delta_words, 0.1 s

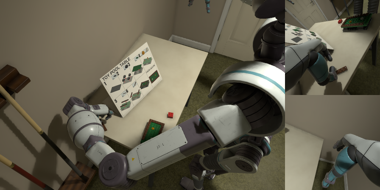R 385 754 1325, 0 100 0, -77 0 64, 119, tips 21 -14 152, 30 130 154, 6 130 155. L -236 1069 622, 1 100 2, -83 2 -56, 10, tips 24 -37 133, 26 -80 135, 9 -55 92. Camera 1866, 0 80 61, 100 0 0

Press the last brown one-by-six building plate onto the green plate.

R right 0 tipaway 0t500500500i500500500 L left 13 down 30 tipnear 1 cw 2 tipleft 1 open 1t499500500i500500500m500500500
